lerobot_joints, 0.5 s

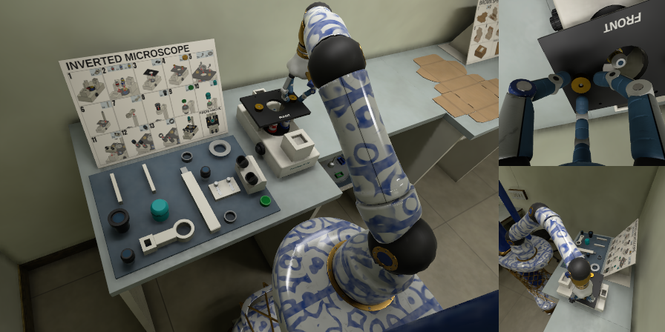R joints -12 51 -49 72 38 73 -81, 605 -139 155, 0 0 -100, 72 69 0, 35, tips 0 -25 147, 22 13 146, -22 13 147. Torso joints 579. Base. Camera 11 409 754, 50 -37 -78, -44 -89 14
{"j1.pos": -12.5, "j2.pos": 50.9, "j3.pos": -49.5, "j4.pos": 72.5, "j5.pos": 38.3, "j6.pos": 73.0, "j7.pos": -80.9, "grip.pos": 24, "thumb_x.pos": 0.0, "thumb_y.pos": -25.4, "thumb_z.pos": 147.0, "index_x.pos": 21.8, "index_y.pos": 13.0, "index_z.pos": 146.4, "middle_x.pos": -21.7, "middle_y.pos": 12.9, "middle_z.pos": 146.7, "t1.pos": 578.6, "forward.pos": 0.0, "left.pos": 0.0, "turn_left.pos": 0.0}

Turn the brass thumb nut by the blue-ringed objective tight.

{"j1.pos": -6.6, "j2.pos": 47.0, "j3.pos": -37.1, "j4.pos": 72.4, "j5.pos": 28.1, "j6.pos": 69.7, "j7.pos": -142.2, "grip.pos": 24, "thumb_x.pos": 0.0, "thumb_y.pos": -25.4, "thumb_z.pos": 147.1, "index_x.pos": 22.5, "index_y.pos": 13.5, "index_z.pos": 146.6, "middle_x.pos": -21.8, "middle_y.pos": 13.0, "middle_z.pos": 146.6, "t1.pos": 578.2, "forward.pos": 0.0, "left.pos": 0.0, "turn_left.pos": 0.0}
